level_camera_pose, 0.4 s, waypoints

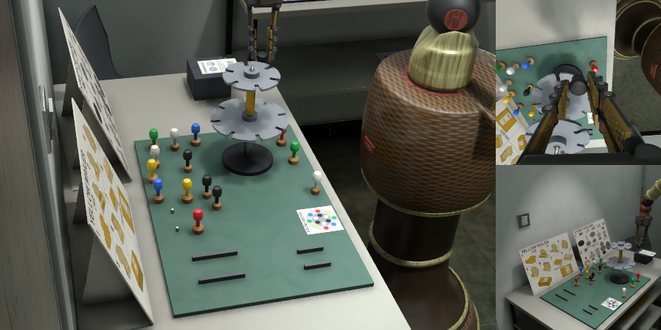R 73 892 1683, 3 98 -20, 99 0 17, 30. Base. Camera 1146, 3 60 80, 100 -4 0
R518723671503598480599500517030 B500500500

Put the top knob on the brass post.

R514706653506598480596500528025 B501501500
